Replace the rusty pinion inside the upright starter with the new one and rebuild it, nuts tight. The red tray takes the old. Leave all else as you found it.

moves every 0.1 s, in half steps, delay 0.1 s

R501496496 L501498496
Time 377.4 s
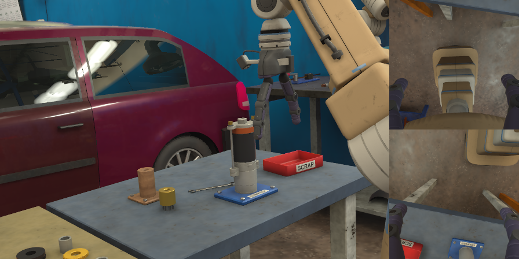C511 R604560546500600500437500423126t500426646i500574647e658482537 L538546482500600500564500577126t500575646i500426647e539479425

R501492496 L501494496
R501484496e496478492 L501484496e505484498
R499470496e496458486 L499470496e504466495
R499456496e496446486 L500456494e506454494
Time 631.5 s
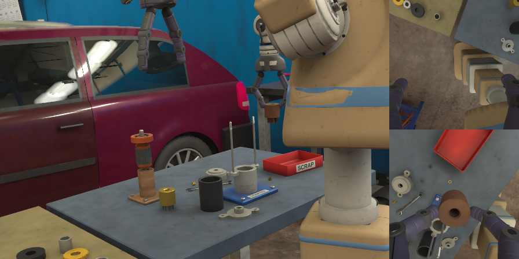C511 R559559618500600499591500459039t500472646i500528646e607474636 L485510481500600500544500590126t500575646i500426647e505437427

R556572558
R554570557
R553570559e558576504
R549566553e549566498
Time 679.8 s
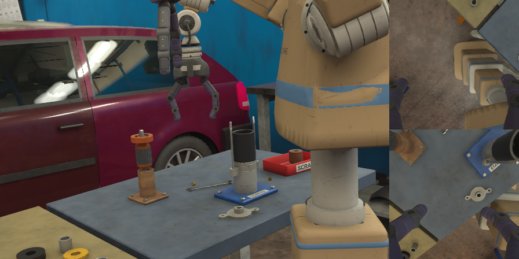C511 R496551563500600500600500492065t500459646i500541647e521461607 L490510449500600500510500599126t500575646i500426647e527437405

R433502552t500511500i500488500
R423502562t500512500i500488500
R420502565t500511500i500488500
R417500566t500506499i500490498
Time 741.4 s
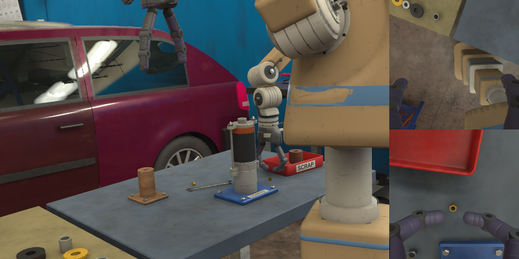C511 R553610615500600500562500421021t500481630i500519630e587504638 L485510482500600500544500590126t500575646i500426647e505437428

hold
R499496497
hold
R501496498
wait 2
R501504498
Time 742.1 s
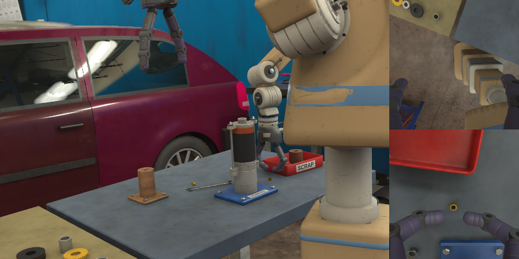C511 R553610615500600500562500421021t500481630i500519630e587504638 L485510482500600500544500590126t500575646i500426647e505437428

R499512497
R499518496
R499520496
R501518498e501520498
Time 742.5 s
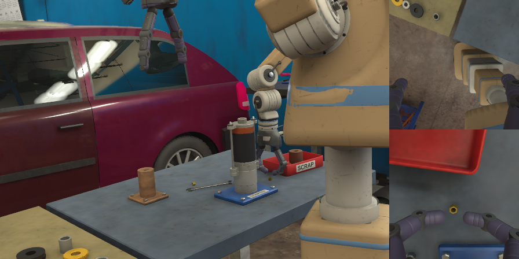C511 R552614614500600500562500421021t500481630i500519630e585507637 L485510482500600500544500590126t500575646i500426647e505437428

R501512498e501522496
R503506499
R503500499500500500500
hold
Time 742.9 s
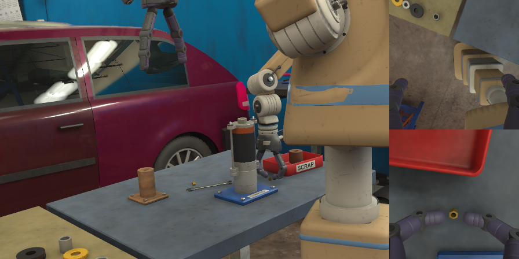C511 R553616614500600500562500421021t500481630i500519630e586509637 L485510482500600500544500590126t500575646i500426647e505437428

R501496498
hold
R501502498
R501506498500502500500
R501506498
R499504497
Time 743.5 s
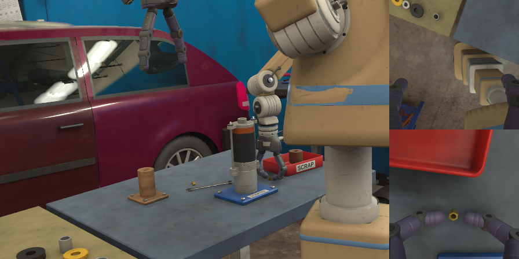C511 R552617614500600500561500421021t500481630i500519630e586510637 L485510482500600500544500590126t500575646i500426647e505437428

hold
R501500496
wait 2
Rt500505501i500496501
R503498499
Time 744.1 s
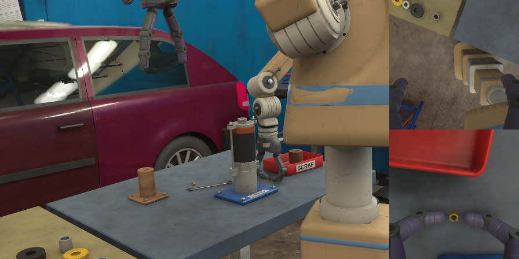C511 R552617614500600500561500421021t500481630i500519630e586510637 L485510482500600500544500590126t500575646i500426647e505437428

Ri500496500
Rt500503500i500495500
Ri500495500
Rt500503500i500495500
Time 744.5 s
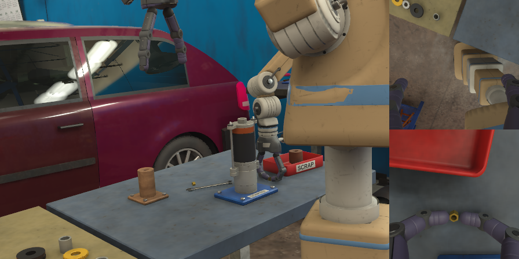C511 R552617614500600500561500421010t500487630i500513630e586510637 L485510482500600500544500590126t500575646i500426647e505437428

R501498496t500499500i500499500
Rt500500499i500498499
Rt500502498i500496497
hold
Rt500503499i500496498
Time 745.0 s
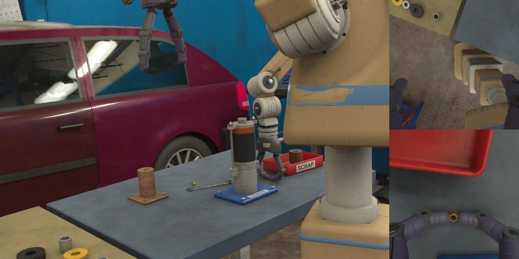C511 R552618614500600500561500421007t500487629i500511630e586511637 L485510482500600500544500590126t500575646i500426647e505437428

R501498498i500496499
hold
R503500499
hold
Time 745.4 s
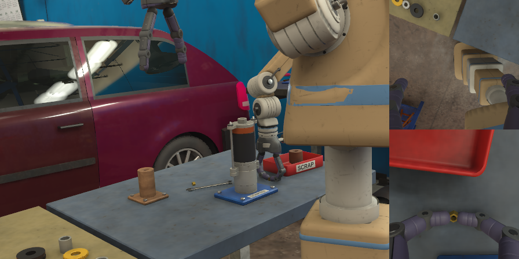C511 R552618614500600500561500421007t500487629i500511630e586511637 L485510481500600500544500590126t500575646i500426647e505437428

hold
R503498499
hold
R501500498
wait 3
R501492498
R501484498
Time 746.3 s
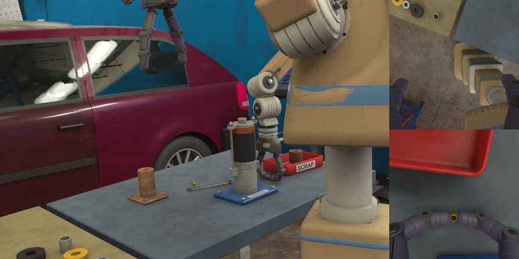C511 R552617614500600500561500421007t500487629i500511630e586510637 L485510482500600500544500590126t500575646i500426647e505437428

R503472499
R503462499
R501454498
R499450497
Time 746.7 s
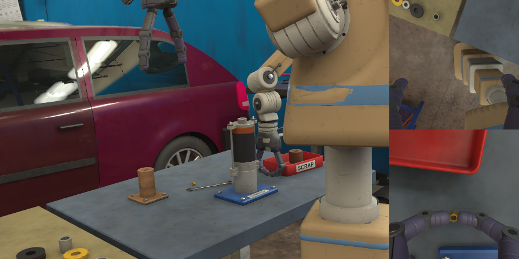C511 R552610614500600500561500421007t500487629i500511630e588507638 L485510482500600500544500590126t500575646i500426647e505437428

R498448495500496500500
R496448492500494500500
R494440487501488498500
R489426483501482498500
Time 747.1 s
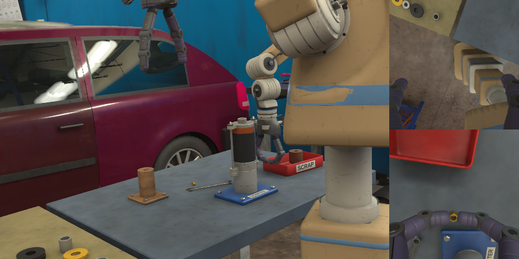C511 R552601613500600500564500423007t500487629i500511630e589501639 L485510482500600500544500590126t500575646i500426647e505437428

R483410477500476500500e485446495
R480402472500472500500e481440493
R478398471501470498500e475426487
R478396471499468497500e476408479
